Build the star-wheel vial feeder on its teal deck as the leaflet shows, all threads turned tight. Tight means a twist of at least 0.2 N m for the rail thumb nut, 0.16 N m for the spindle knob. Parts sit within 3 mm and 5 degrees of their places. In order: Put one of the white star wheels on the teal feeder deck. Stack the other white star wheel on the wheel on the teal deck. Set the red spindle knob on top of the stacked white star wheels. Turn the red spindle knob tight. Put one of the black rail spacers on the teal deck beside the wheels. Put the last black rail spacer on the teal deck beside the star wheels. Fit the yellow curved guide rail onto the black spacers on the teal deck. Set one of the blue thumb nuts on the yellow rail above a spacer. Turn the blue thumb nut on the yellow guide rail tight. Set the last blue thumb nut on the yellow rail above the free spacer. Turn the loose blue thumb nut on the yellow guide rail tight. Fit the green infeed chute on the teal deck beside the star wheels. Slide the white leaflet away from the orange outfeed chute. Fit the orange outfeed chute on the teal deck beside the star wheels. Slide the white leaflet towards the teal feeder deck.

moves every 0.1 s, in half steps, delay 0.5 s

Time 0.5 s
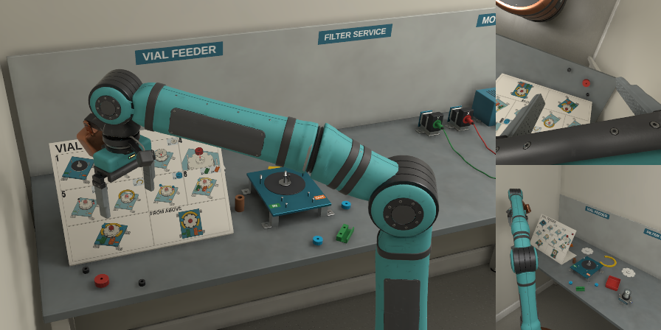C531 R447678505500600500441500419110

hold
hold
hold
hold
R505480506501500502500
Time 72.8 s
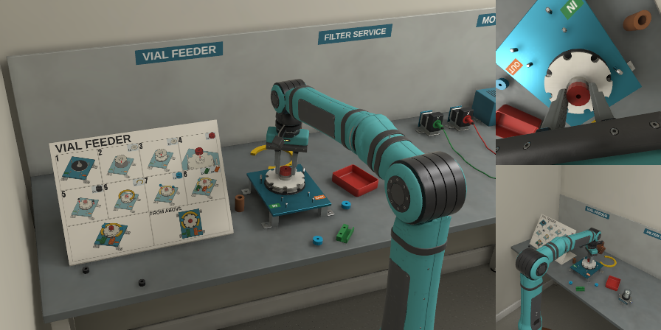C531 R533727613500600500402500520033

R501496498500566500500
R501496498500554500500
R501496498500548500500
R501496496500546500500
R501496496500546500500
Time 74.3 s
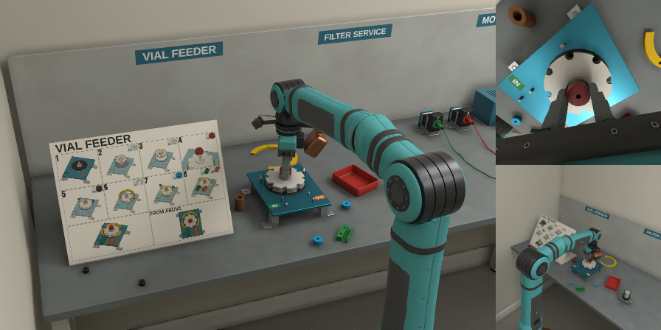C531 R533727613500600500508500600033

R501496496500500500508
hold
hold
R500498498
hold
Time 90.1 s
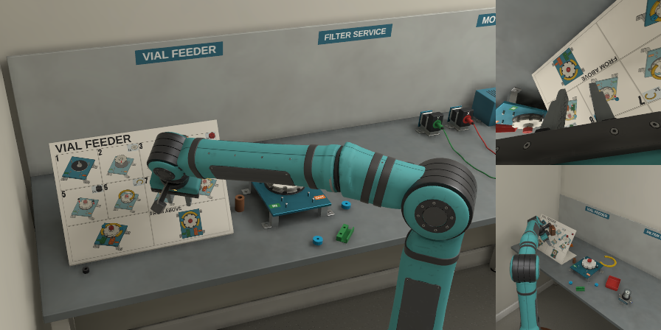C531 R463715558498586551401493508034

R361576436497466495500
R383598447497470495500
R417610462499476498500
R447606476499480497500
R472588488
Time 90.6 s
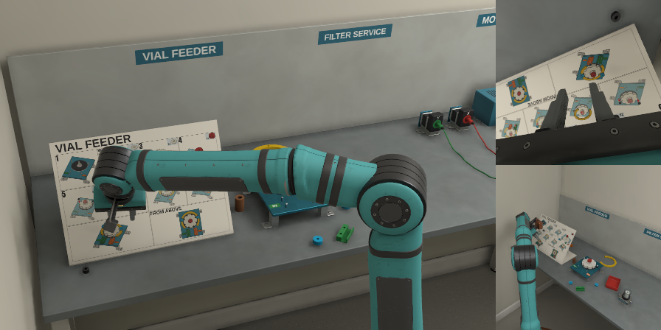C531 R431717542488587547402497480034

R488566493498490499500
R496538498
hold
hold
hold
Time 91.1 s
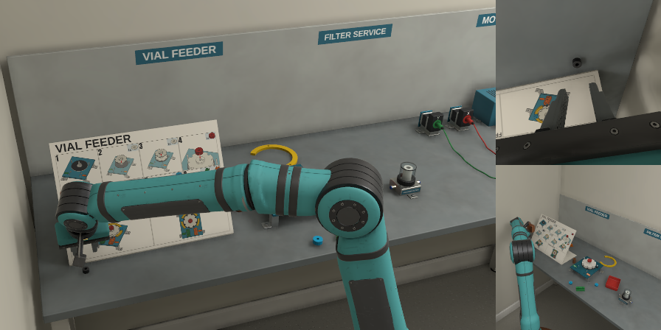C531 R411736533483588544407500463034

hold
hold
hold
R504498502
R505498502
hold
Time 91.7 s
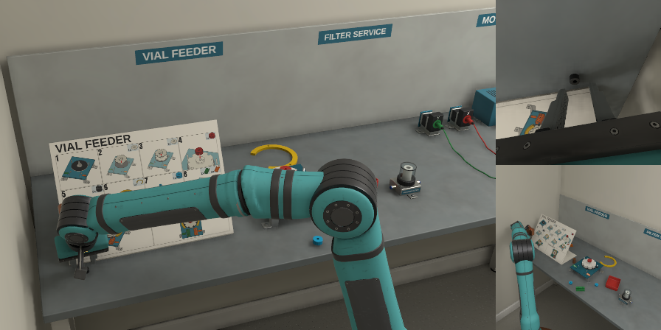C531 R410743533482588543408500460034

R504496502
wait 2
R502498501
R504502502
R504506500
R504510500
R503510499
R502512501
R502510501
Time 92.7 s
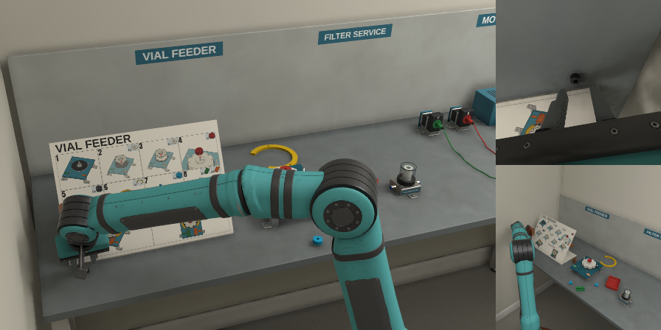C531 R410743533482588543408500460034

R504510502
R504508500
hold
hold
R502498501
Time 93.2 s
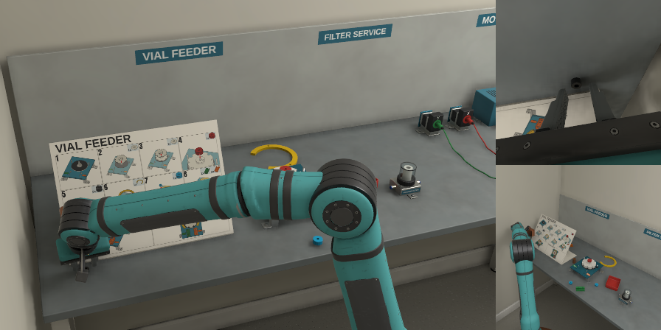C531 R410745533481588543408500460034

R502498501501500503466
hold
hold
R502496501500500500500
hold
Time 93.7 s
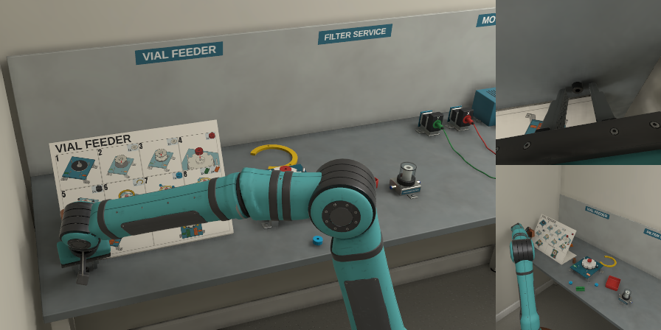C531 R411747533482588543408500460034

hold
hold
R504478500
R511460500500498500500
R539438500500492500500
R574430502501486503500
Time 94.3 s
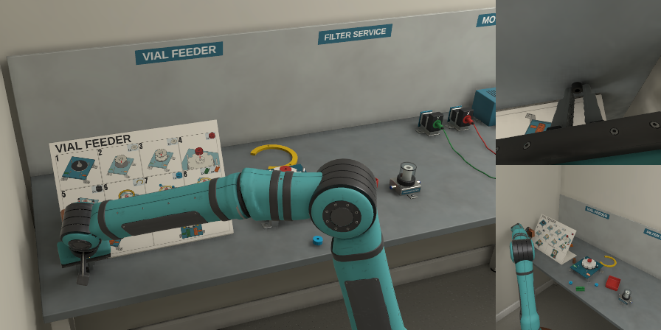C531 R410747533481588543408500460015

R616436502502480505500
R645446503501474507500
R665462503504470506500
R672468504503466506500
R676474505506462506500
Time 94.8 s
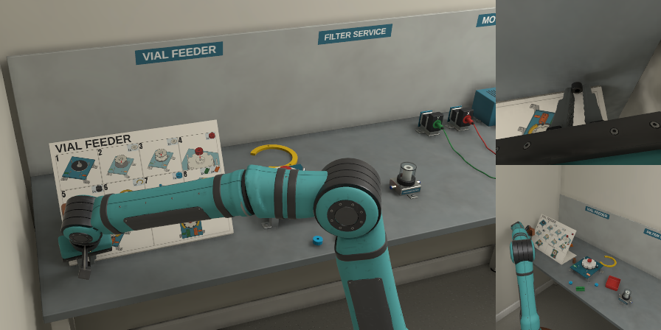C531 R413742533480588543409500458015

R676474509505460506500
R675476518506458505500
R671474528506456502500
R661474547506456500500
R649474562506456497500
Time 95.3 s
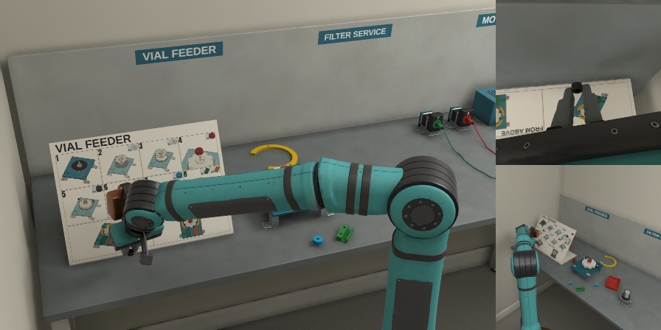C531 R441732534469586540419497442015

R631476577506458498500
R614476588507460495500
R599476598507462496500
R584478611506462494500
R575478621504462494500
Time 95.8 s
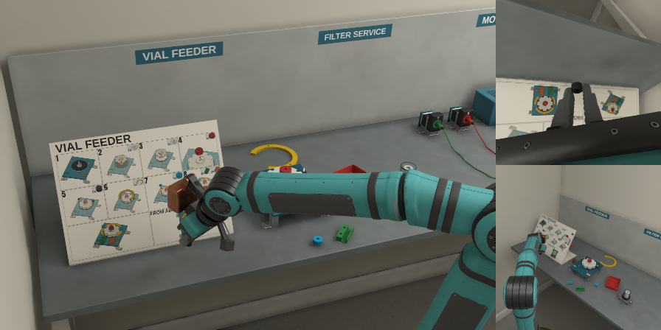C531 R475728539456584531440498420015

R565478637501462493500
R559478651499460492500
R554478661497460490500
R552480666496462491500
R550484666497466493500
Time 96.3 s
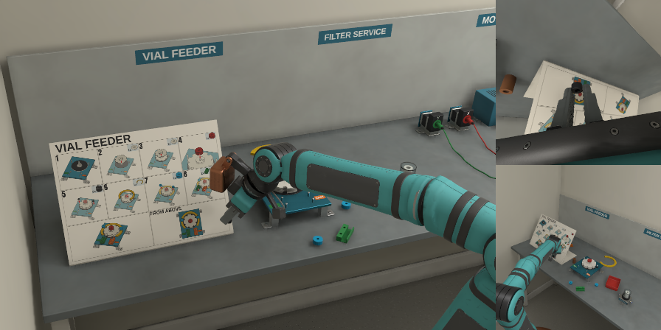C531 R496723557450584521463502407015

R548490659497470494500
R541506641498474496500
R534522615498480496500
R523534578498486498500
R513538542500492498500
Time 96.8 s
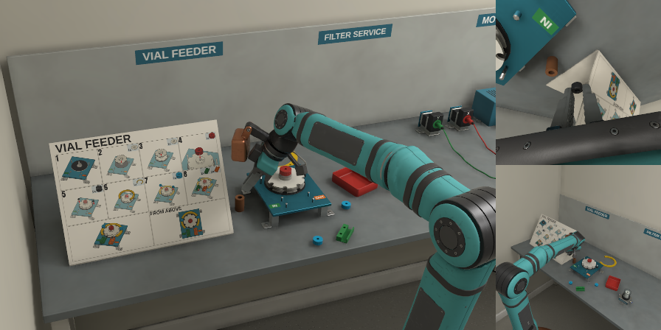C531 R507719587451587507489502401015

R505528516
R502516502
hold
hold
hold
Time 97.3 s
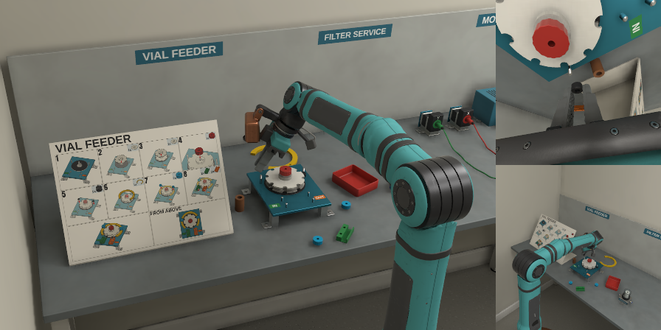C531 R514722611452588497504499400015

hold
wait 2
R498496496
R498496494
hold
hold
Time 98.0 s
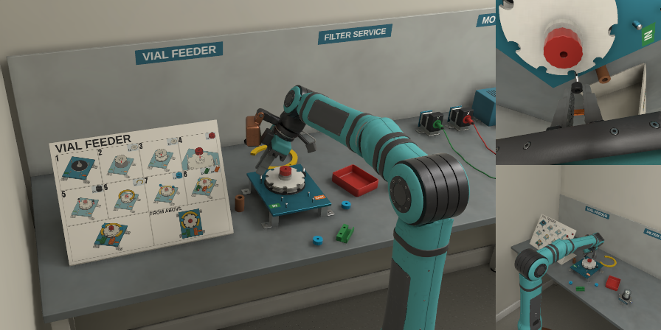C531 R514726613453588497505500400015

hold
R500498498
hold
R500500498
R498502498
R498504498
R498508498
R500510498
R500512496
R500512498
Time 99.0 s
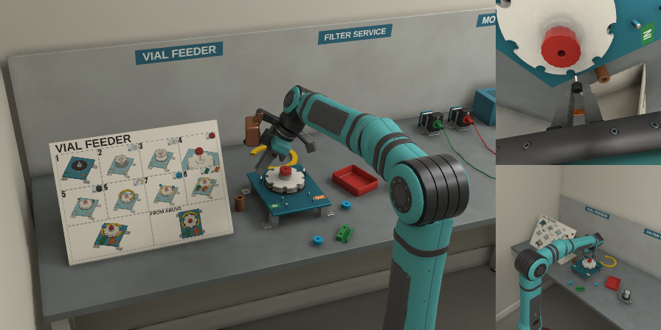C531 R514726612453588497505500400015

R500512498
R500512498
R500512496
R500512496
R500512496
